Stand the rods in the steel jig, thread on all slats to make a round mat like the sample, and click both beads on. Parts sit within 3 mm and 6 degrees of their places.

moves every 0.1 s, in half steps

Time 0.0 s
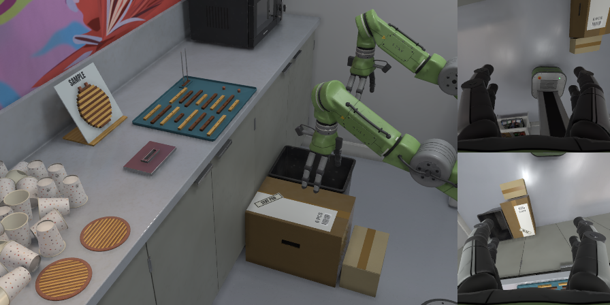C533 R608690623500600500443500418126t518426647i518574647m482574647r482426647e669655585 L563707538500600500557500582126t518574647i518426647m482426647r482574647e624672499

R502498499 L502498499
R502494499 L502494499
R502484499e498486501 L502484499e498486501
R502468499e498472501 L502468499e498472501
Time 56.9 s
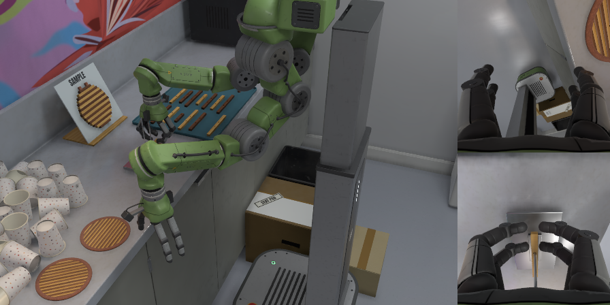C533 R433717606500600500592500460016t518483631i518516631m482516630r482484630e508664621 L449718486500600500441500580126t518574647i518426647m482426647r482574647e508672532

Ri500501500
hold
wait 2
R514488524
R526478550
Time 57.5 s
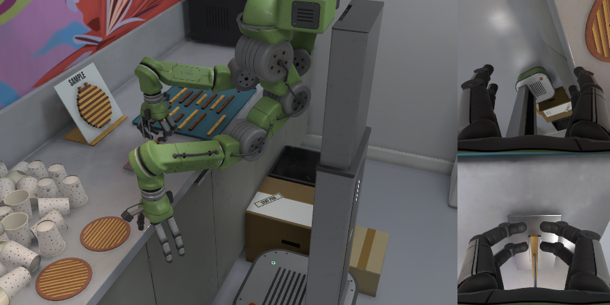C533 R435716609500600500592500460018t518483631i518517631m482517631r482483630e509664622 L449718486500600500441500580126t518574647i518426647m482426647r482574647e508672532

R544482576
R557494590
R566504596
R566506596
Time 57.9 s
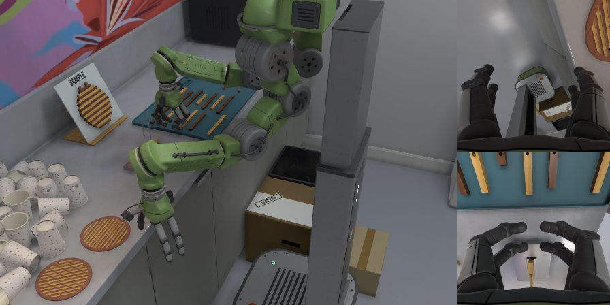C533 R446715627499600500592500460018t518483631i518517631m482517631r482483630e520667630 L449718486500600500441500580126t518574647i518426647m482426647r482574647e508672532

R566506596
R565508598
R565508598
R565510598
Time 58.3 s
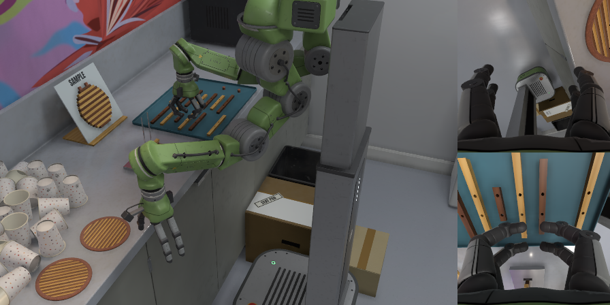C533 R459716646500600500592500460018t518483631i518517631m482517631r482483630e533670636 L449718486500600500441500580126t518574647i518426647m482426647r482574647e508672532

R566514596
R563520591
R549528571
R533532548
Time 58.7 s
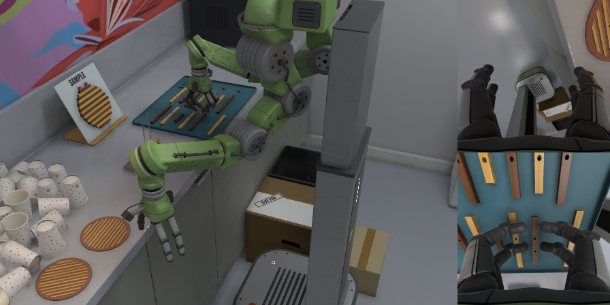C533 R470721663500600500591500460018t518483631i518517631m482517631r482483630e541672638 L449718486500600500441500580126t518574647i518426647m482426647r482574647e508672532

R518524525
hold
hold
hold
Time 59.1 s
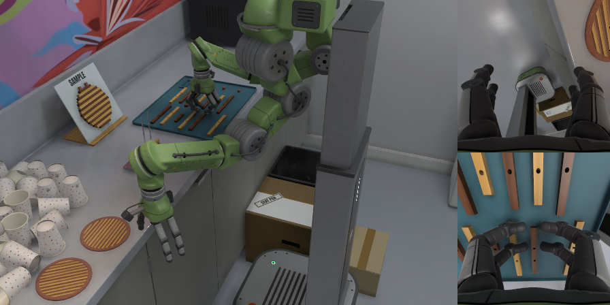C533 R471723665500600500592500460018t518483631i518517631m482517631r482483630e543673639 L449718486500600500441500580126t518574647i518426647m482426647r482574647e508672532

R502512501
R502524501t500503500i500497500m500497500r500503500
R502522501t500506500i500495500m500495500r500505500
Ri500495500
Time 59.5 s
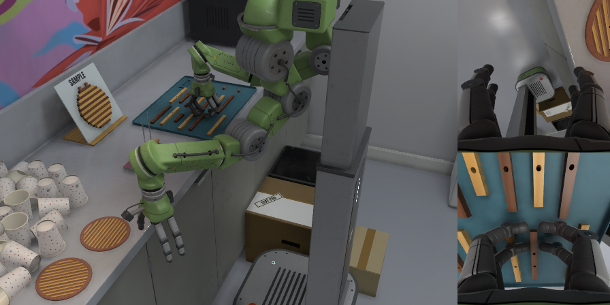C533 R471727665500600500592500460011t518487631i518514631m482514631r482486630e543675639 L449718486500600500441500580126t518574647i518426647m482426647r482574647e508672532

Rt500504500i500495500m500495500r500505500
Rt500503500i500495500m500495500r500505500
Rt500503500i500495500m500495500r500505500
Rt500503500i500495500m500500499r500500499
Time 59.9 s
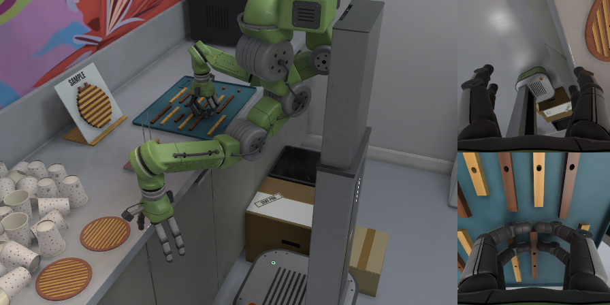C533 R471727665500600500592500460002t518491631i518509631m482511631r482489631e543675639 L449718486500600500441500580126t518574647i518426647m482426647r482574647e508672532

Rt500504500i500495500m500500499r500500499
Rt500504500
Rt500500499i500498499m500498499r500502499
Rt500500498i500497497m500496498r500504498
Rm500496499r500504499
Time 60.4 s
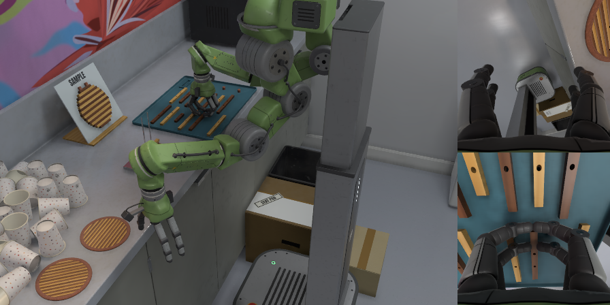C533 R471727665500600500592500460000t518492630i518506630m482512630r482489630e543675639 L449718486500600500441500580126t518574647i518426647m482426647r482574647e508672532

R502494501
R499472498i500498499
R491446494m500496498
R469430475
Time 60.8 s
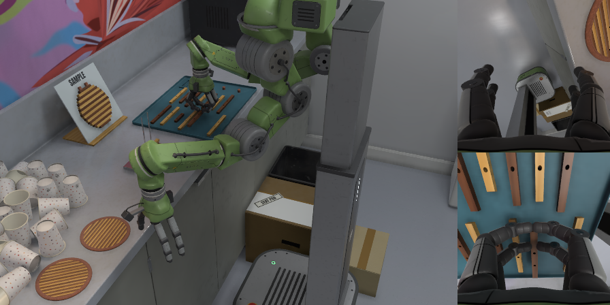C533 R470720664500600500591500460000t518492630i518505630m482511631r482489631e542673639 L449718486500600500441500580126t518574647i518426647m482426647r482574647e508672532

R449426458
R433426447
R428430444
R427430441
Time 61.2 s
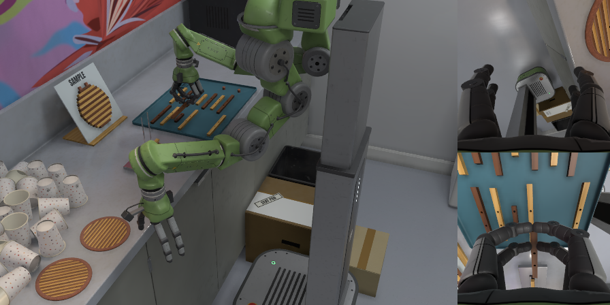C533 R455705653501600501592500460000t518492630i518505630m482511631r482489631e530664639 L449718486500600500441500580126t518574647i518426647m482426647r482574647e508672532

R429430442
R431430442
R431430442e432432484 Le500502500
R433430441e435428481 Le500504500
